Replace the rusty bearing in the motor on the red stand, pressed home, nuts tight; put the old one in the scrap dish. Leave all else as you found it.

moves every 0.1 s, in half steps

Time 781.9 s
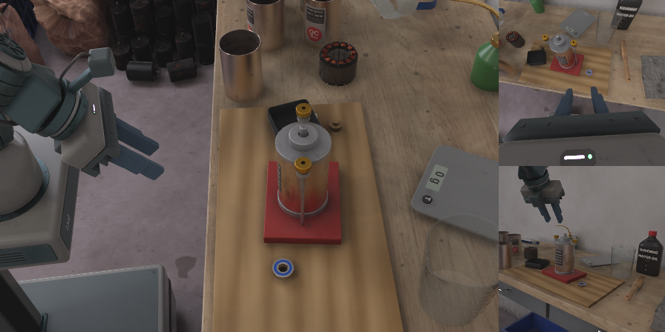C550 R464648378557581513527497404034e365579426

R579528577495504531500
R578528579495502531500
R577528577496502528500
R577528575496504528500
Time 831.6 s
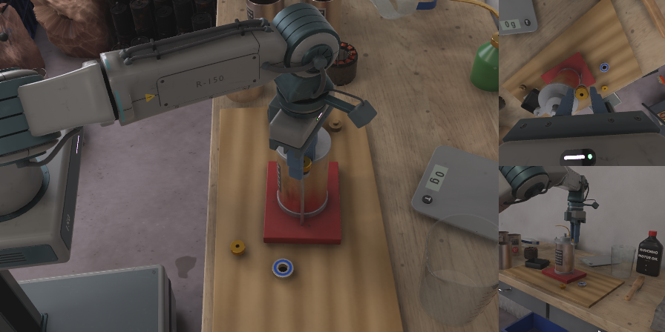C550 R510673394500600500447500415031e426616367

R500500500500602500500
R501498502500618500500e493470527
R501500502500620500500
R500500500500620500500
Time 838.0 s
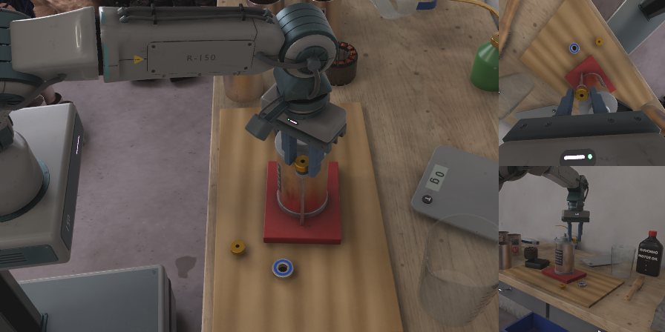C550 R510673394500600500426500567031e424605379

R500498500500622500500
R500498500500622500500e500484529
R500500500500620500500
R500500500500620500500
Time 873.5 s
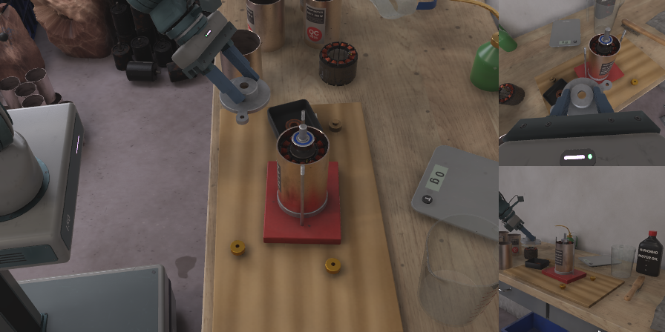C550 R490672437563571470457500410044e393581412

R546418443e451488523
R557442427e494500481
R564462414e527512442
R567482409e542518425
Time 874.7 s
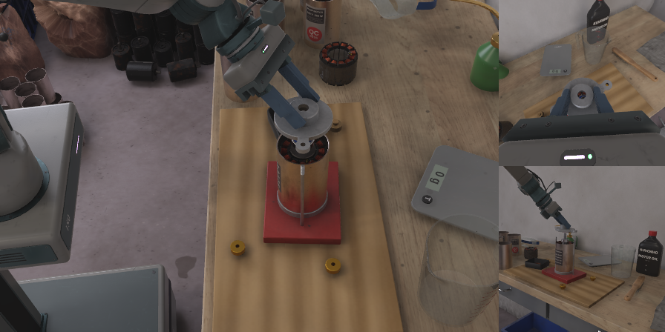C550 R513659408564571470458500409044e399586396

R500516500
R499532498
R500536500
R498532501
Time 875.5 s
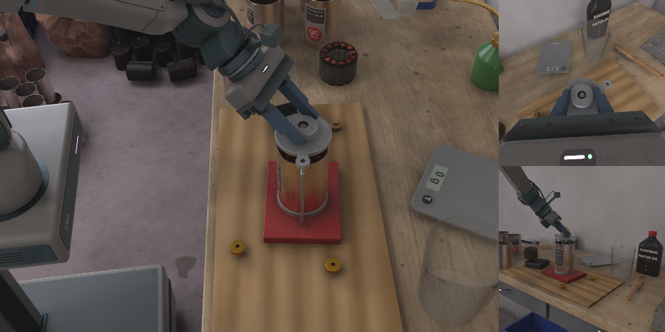C550 R513669408565570470458500409044e403587395

R500538500
R500540500
R500540500
R500538500
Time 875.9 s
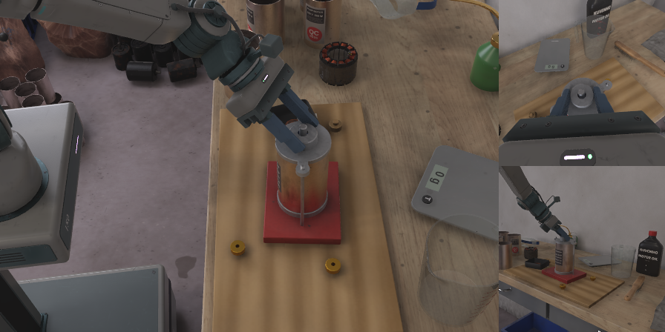C550 R513673408565570470458500409044e405588394

R500530500
hold
hold
R500514500502500506514e505506488
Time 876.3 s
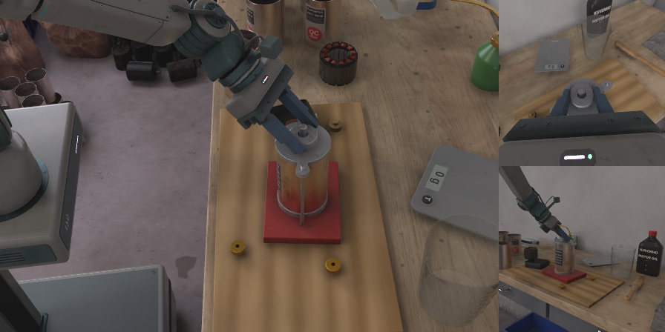C550 R513673408565569470458500409050e406588394

R500502500e499504490
R501498498
R499494498
R500476500
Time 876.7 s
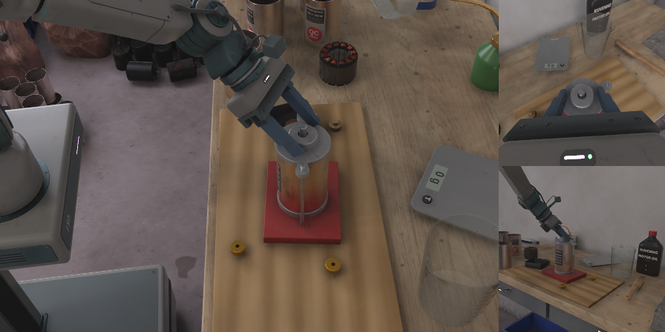C550 R513672408564571470458499409058e405589393

R501458498502500499500
R507456481507504504500
R513474459514510511500
R523508431527520521500
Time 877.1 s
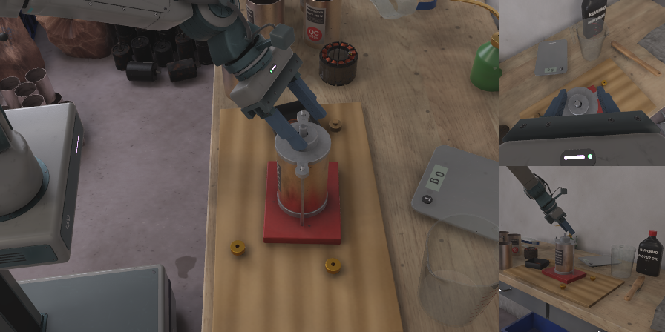C550 R515665402558576472453504412058e402588392

R530540410538528528500e556564402
R532562403536530531500e569580402
R528574410532530532500
R521588429530532531500
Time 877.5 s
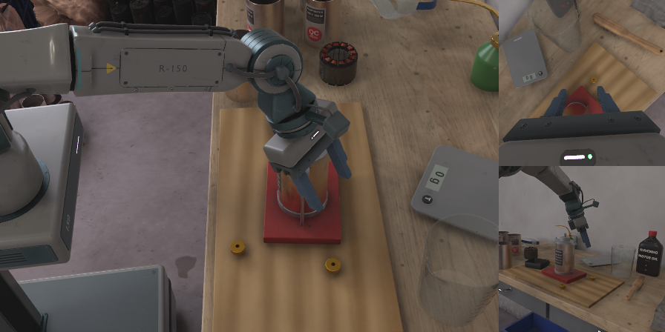C550 R521679383533593485432512427058e416604373

R515602444529534533500
R507612460525534534500
R501612477520532534500
R497590490514526527500e555574488
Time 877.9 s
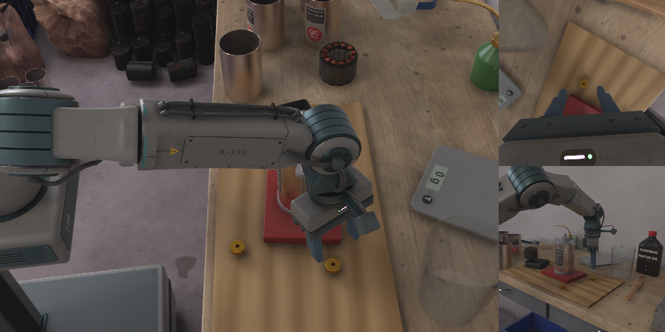C550 R523702375506600497415504447058e432622366

R498562499510518518500
R498530501505510509500
hold
hold
hold
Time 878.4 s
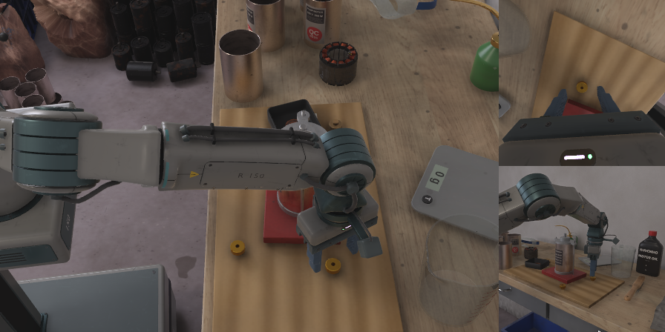C550 R522708375500600500412500453058e437630366

R500516500500500500476
R500532500
R500536500
R500528500
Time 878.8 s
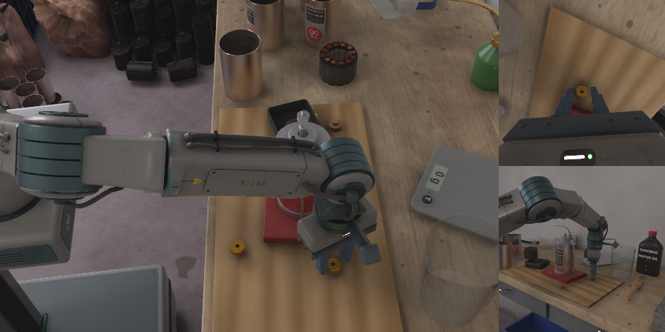C550 R522713375500600500412500453034e438631365

R500516500
R500506500
hold
hold
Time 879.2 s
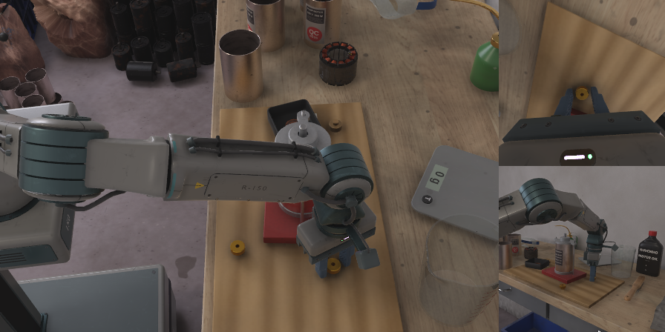C550 R522715375500600500412500453034e438632365

R500500500500498500484
hold
R500500500
hold
R500500500500502500493
R500500500500502500504
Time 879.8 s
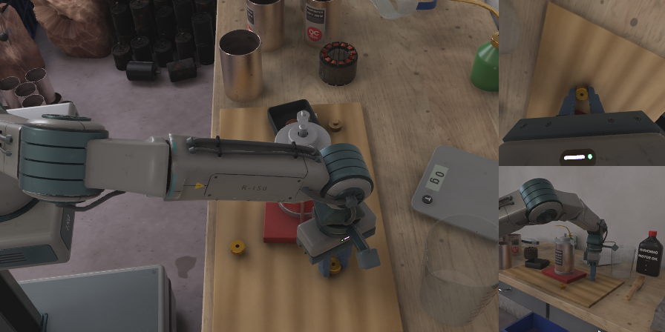C550 R522715375500600500412500453024e438632365

hold
hold
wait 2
R500478500500494500500
R500452500500488500500
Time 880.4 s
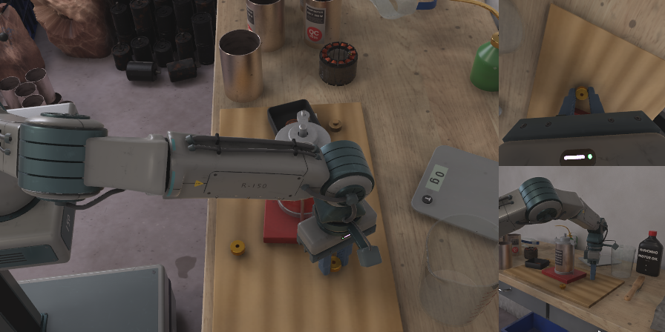C550 R522712375500600500413500450024e438632365

R500422500499478498500
R499402502500468500500
R494390508500460500500e484468509
R491388513500456500500e484470509
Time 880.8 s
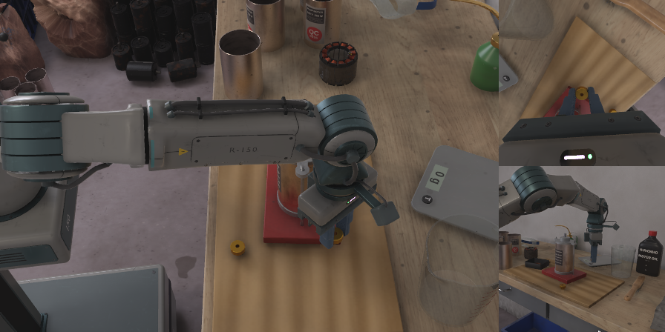C550 R522691376500600500428500430024e434625367

R484392524500456500500
R476402538501460502500
R464426561501462502500
R457452573500464500500
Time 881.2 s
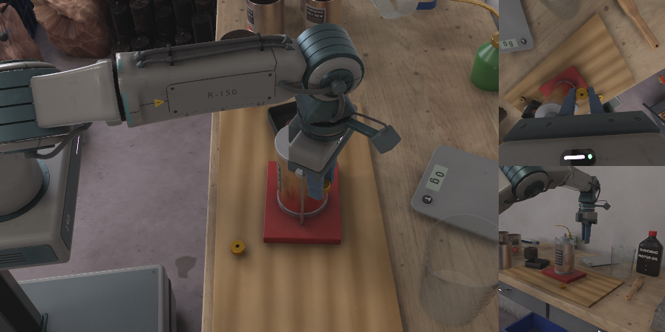C550 R515672386500600500452500412024e429616370

R460472562500474500500
R471484544501484502500
R486494523
hold
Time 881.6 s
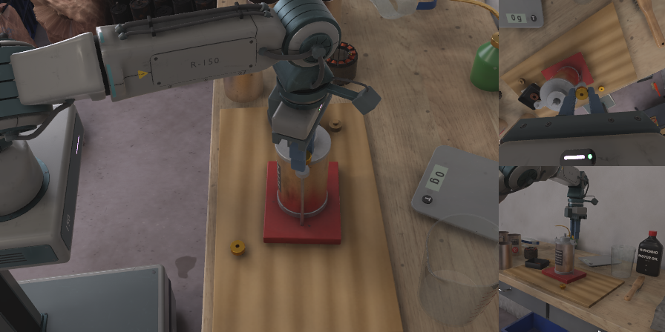C550 R510669394500600500462500408024e425611372

hold
hold
R500508500
R500516500
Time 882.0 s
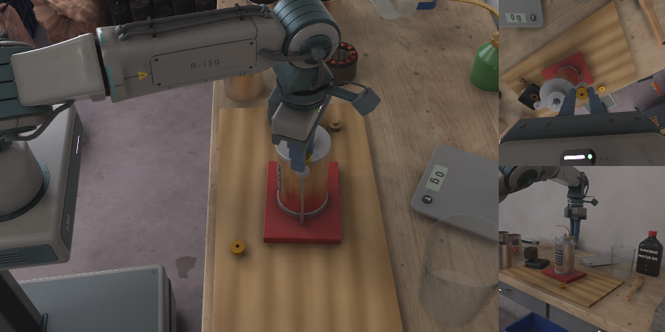C550 R510671394500600500461500408024e425611372

R500520500e501508489
R502516499e501508489
R499508498e498504494
hold
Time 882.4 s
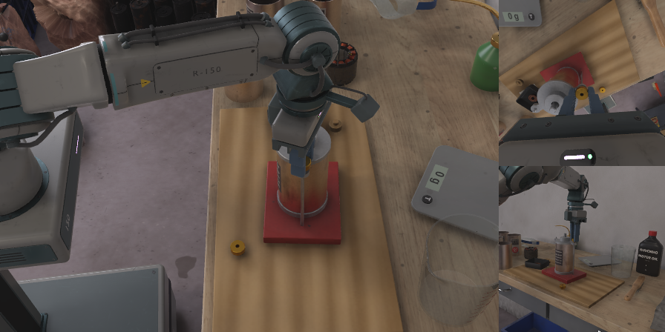C550 R510673394500600500461500408024e425612371

hold
hold
R500504500500512500500
R500504500500530500500
R500504500500566500500
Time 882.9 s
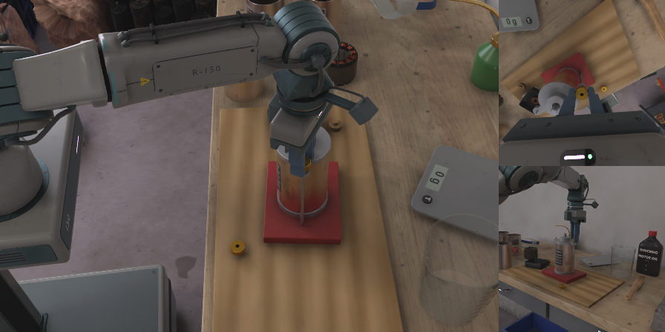C550 R510673394500600500452500412024e425611371

R500504500500600500500
R500504500500618500500e493476527
R499504498500622500500
R499504498500624500500
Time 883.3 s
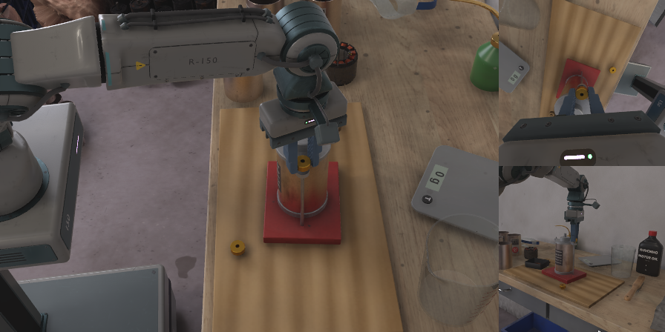C550 R510673394500600500404500472024e424606377

R499504498500624500500
R499504498498622501500e496482530
R499504498498622501500
R498504499500624500500
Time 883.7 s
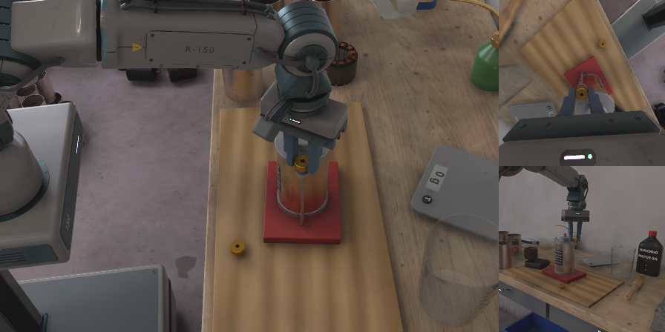C550 R511673394500600500418500558024e424602384

R498504499500624500500
R498504499500622500500
R498504499501622502500e501492525
R498504499501622502500
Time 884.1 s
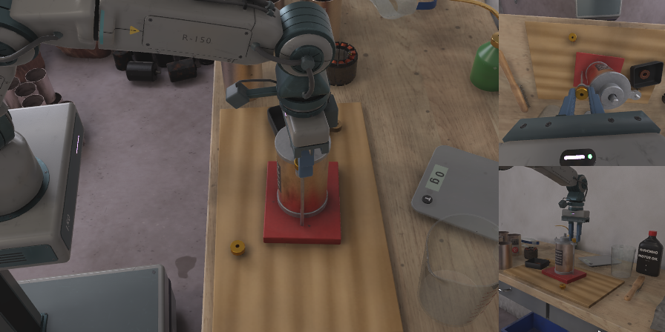C550 R511673394501600500494500600024e423599391

R498504501501624502500
R498504501500624500500
R498504501500622500500
R498504501500622500500e502494520
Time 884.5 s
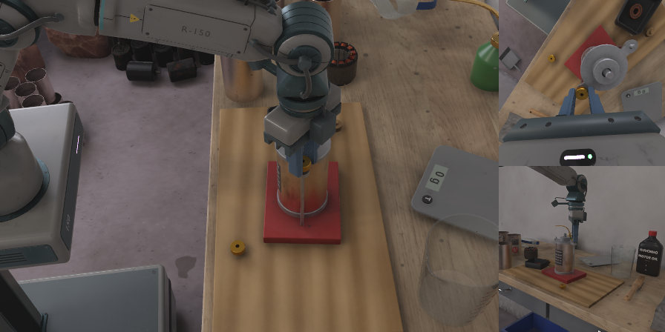C550 R511673394500600500575500567024e424597397

R498504501502622499500
R498504501502622499500
R500504500500624500500
R500504500500624500500
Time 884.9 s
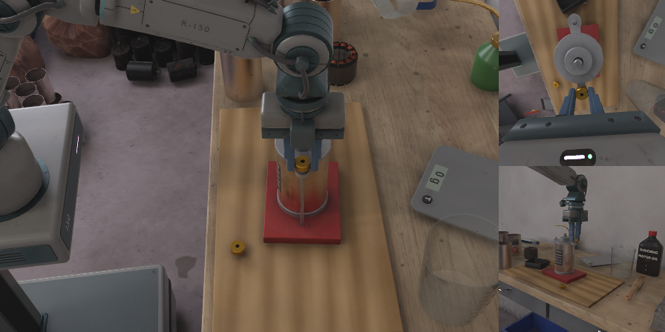C550 R510673394500600500599500483024e425596402

R500504500500614500500
R501502502500572500500
R501502502500528500500
hold
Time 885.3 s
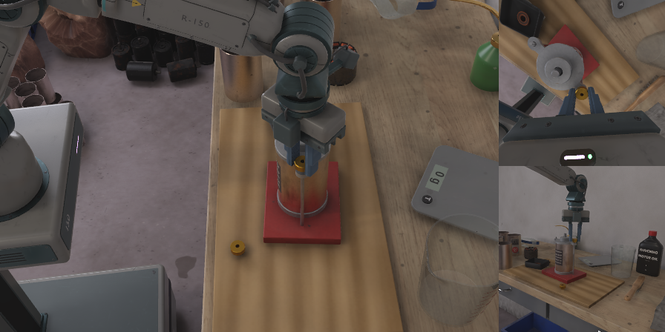C550 R510673394500600500576500435024e425596406

hold
R500504500500490500510
R500504500500472500508e498502488
R501502502500434500500
